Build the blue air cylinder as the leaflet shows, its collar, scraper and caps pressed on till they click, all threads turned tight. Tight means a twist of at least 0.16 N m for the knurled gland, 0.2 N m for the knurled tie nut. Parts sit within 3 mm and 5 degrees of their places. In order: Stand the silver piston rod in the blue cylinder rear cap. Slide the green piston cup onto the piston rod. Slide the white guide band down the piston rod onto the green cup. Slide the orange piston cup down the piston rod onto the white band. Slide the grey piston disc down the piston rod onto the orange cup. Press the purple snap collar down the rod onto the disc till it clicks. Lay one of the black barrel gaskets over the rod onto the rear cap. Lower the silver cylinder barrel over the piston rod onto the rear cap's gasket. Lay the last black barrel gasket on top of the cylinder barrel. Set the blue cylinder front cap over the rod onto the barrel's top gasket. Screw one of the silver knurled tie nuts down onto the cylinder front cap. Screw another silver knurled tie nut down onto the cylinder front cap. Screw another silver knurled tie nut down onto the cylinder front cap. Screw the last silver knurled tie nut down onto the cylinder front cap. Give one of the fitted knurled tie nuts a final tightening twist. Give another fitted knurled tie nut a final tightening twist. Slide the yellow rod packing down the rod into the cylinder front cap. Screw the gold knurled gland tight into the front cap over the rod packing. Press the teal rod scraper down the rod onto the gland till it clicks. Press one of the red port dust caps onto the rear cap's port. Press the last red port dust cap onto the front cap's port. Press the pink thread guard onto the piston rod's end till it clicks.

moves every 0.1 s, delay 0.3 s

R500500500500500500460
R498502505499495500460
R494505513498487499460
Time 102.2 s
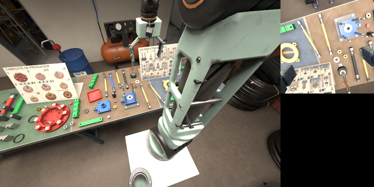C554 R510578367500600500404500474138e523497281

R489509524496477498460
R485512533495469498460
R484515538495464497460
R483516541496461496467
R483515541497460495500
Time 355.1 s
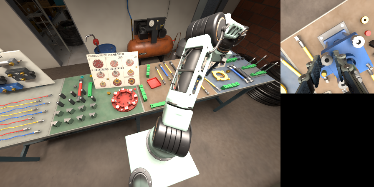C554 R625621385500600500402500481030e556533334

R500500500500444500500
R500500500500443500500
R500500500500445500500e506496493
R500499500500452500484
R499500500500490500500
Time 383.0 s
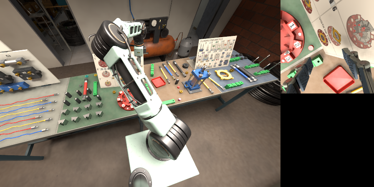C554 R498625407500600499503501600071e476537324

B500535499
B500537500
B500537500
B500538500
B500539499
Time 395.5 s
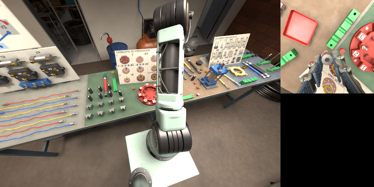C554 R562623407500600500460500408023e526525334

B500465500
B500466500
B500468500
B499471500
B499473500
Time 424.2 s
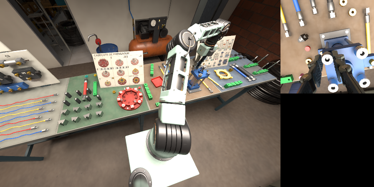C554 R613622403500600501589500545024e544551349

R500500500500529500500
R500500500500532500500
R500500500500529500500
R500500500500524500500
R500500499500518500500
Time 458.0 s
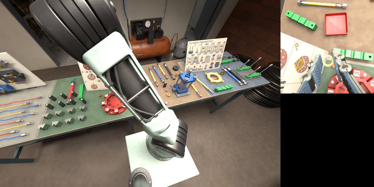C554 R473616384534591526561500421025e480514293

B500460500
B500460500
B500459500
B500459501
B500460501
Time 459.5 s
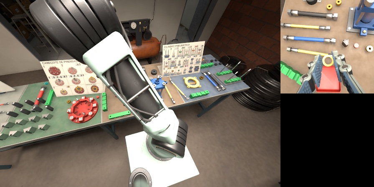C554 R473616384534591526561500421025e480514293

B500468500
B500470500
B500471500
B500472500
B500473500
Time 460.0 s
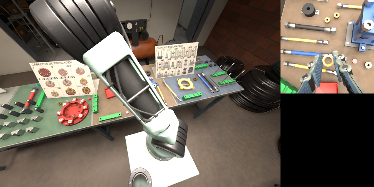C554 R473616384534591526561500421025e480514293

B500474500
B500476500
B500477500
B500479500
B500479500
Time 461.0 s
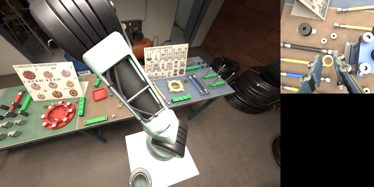C554 R473616384534591526561500421025e480514293

B500489500
B500490500
B500492500
B500494500
B500495500
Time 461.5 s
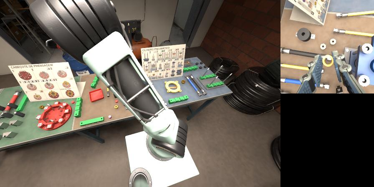C554 R473616384534591526561500421025e480514293

hold
B500498500
hold
hold
hold
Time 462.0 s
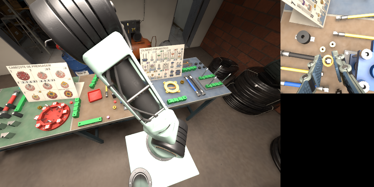C554 R473616384534591526561500421025e480514293

R501492491500506500500
R502484481500512500500
R504476470500518500500
R506473463500521499500
R507475459499519499500
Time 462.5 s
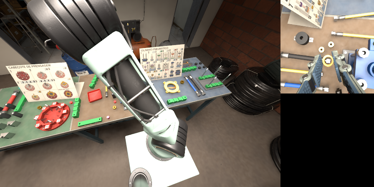C554 R473612380535591523554500416025e481513291

R508480459499515499500
R508488463499510500500
R507494470500505500500e515490484
R505498480
R503500487499501499500
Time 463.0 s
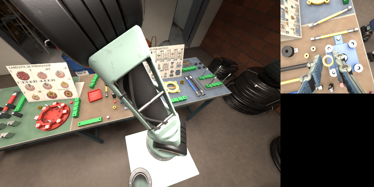C554 R477601360540591512527500404025e490505281

R502500494
hold
hold
R500508501
R500516502500500501500
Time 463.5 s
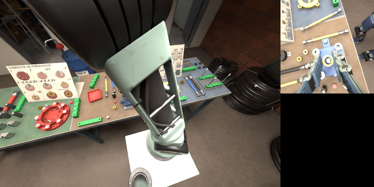C554 R479601353541591510525500403025e493504277

R500518501
R500515500
R500512500
R500510500
R500508500
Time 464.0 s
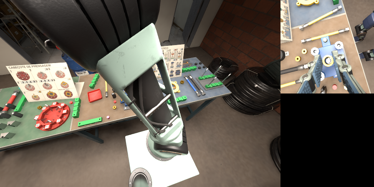C554 R479607353541591510525500403025e490505279

R500509500
R500514500
R500518500
R500517500
R500513500
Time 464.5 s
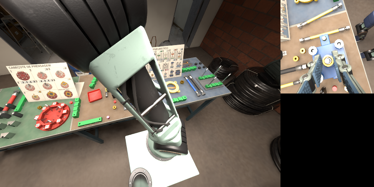C554 R479613354540591510525500403025e487506280

R500509500
R500506500
R500503500
hold
hold
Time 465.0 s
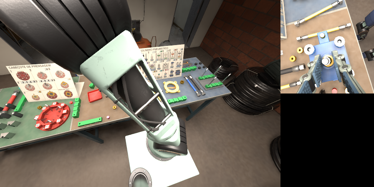C554 R479620354540591510525500403025e484508281

R500500500500500500510
R500500500500500500509
hold
hold
hold
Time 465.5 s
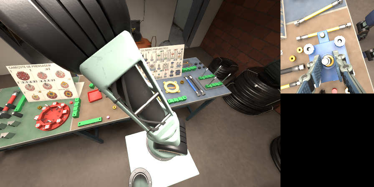C554 R479620354540591510525500403035e484508281

hold
R500489500
R500476500500500500540
R502462501500500501540e520489491
R507458503500500501540
R524477510499500502540
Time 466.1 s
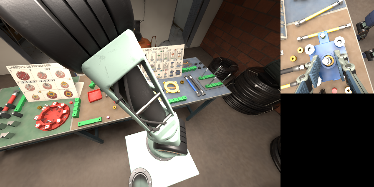C554 R479615353540591510525500403034e487507280

R542500518499500503500
R551515522499500504500
R550518520499500504500
R549518520499500504500e505501515
R549518521499500505500e503503517
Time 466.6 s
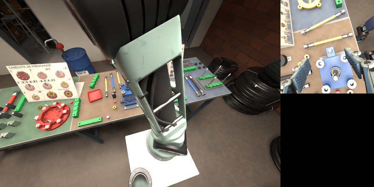C554 R494608360535593509525500403081e499502281

R550519521499500505500
R550519520499500504500
R549518521499500504500
R548518521500500505500
R549519521500500505500
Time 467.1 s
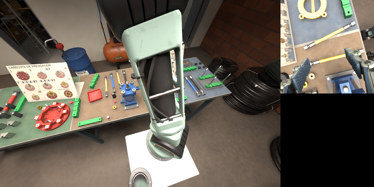C554 R521618371527596506525499403081e501504293

R549518521500500504500e513513535
R549518520499500504500e516515536
R549518520499499505500e523516537
R550518521500500505500e528518536
R550518521500500505500e531520535
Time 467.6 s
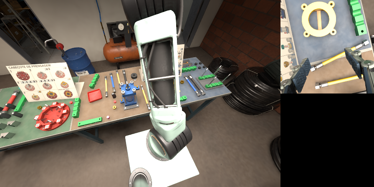C554 R548628383519598504525499403081e508511312

R548518520500500504500
R549519521500500504500
R549519521499500505500
R548518520499500505500
R546517519500500504500
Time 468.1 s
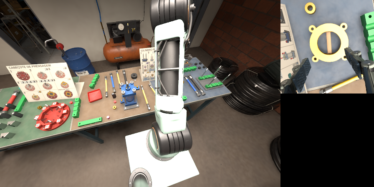C554 R575638394510600502525500403081e526523331

R543516518501500503500e535533518
R535513515501500503500e529531514
R527510512500500502500
R518506508500500501500
R511504505
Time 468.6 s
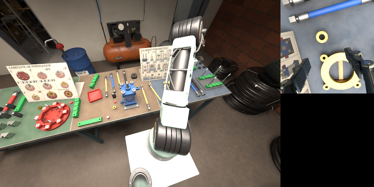C554 R598647404501600500526500403081e546541343

R505502502501500500500
hold
hold
hold
hold
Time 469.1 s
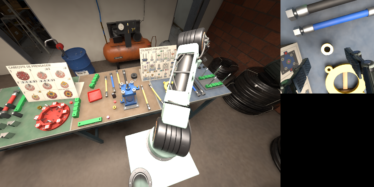C554 R604649407500600500526500403081e551546345

R500509501500500500467
R500519501
R500525500
R501524500
R500523499
R500521500
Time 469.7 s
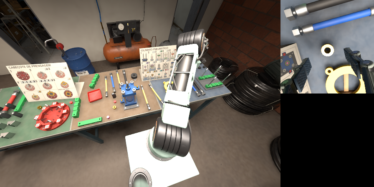C554 R604654407500600500526500403068e552550346

R499516500
R500510501
R500505500
hold
hold
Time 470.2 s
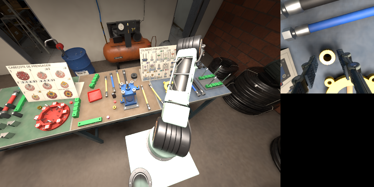C554 R604665407500600500526500403048e554555348

hold
R500500500500500500477
hold
hold
hold
hold
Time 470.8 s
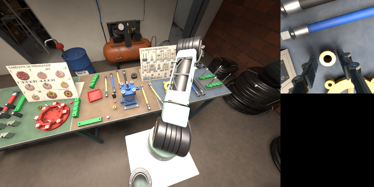C554 R604665407500600500526500403045e554555348

hold
hold
hold
hold
hold
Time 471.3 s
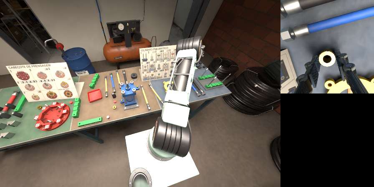C554 R604665407500600500526500403035e554555348

R500489500
R499476500
R494463497500498500500e489476493
R486457494500495500500e483468490
R471462489500490500500e477462485
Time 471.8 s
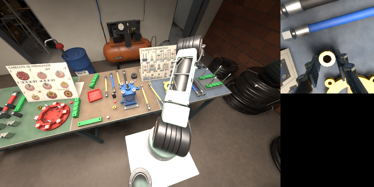C554 R604661407500600500526500403035e553552346

R459470483499486500500e472460481
R452474480499484500500e470460478
R451475480499483500500e471462476
R452476480499483501500e474466475
R453476480499483501500
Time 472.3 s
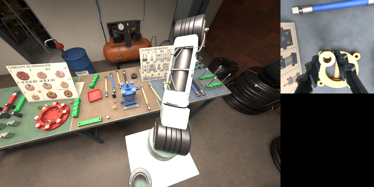C554 R587642400501600501544501410035e540531337

R452476480499484500500
R453477480499484500500
R452476480499483501500
R453476480499484501500
R453476480499484500500
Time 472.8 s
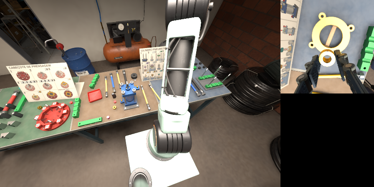C554 R562630389501600501569500428035e528514321

R451476480499483500500
R452477481499484501500
R454477481499484501500
R453477480499484501500
R452478480500485500500
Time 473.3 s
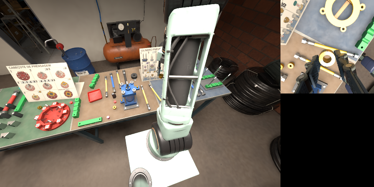C554 R536617378501600501588500453035e522504303

R451480480500486500500
R451483480499487501500
R451485480499488501500
R450486479499489501500
R452488479500490500500
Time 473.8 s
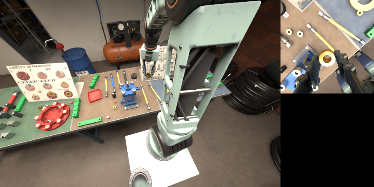C554 R510606367500600501598500479035e521499288

R456491482500492500500
R463493485499494501500
R471495488499496501500
R481497492500497501500
R488498495500498501500
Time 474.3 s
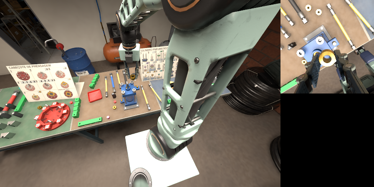C554 R485600356501600500600499496035e519498282

R494498498
hold
R500500500
R501500500
hold
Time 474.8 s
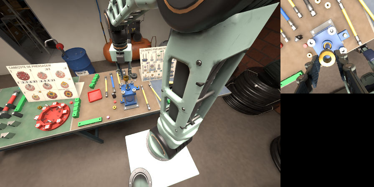C554 R479599353500600500600500499035e518498282

hold
R501508500
R501516500
R501518500
R501514500
R500511500
R500510500
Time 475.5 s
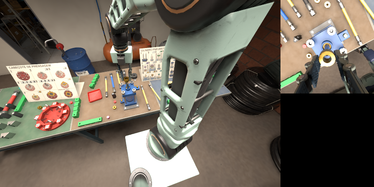C554 R479604354500600500600500499035e517498284

R500511500
R500512500
R500515500
R500517500e492503505
R500515500
